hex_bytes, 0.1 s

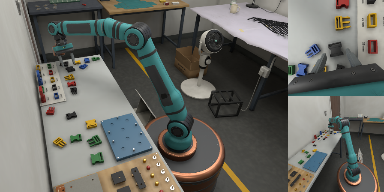R -453 745 1295, 26 90 -35, -80 0 -60, 61. Base. Camera 1632, 2 60 80, 100 -4 0

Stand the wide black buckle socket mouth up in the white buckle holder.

7C880185980080080070F800800800
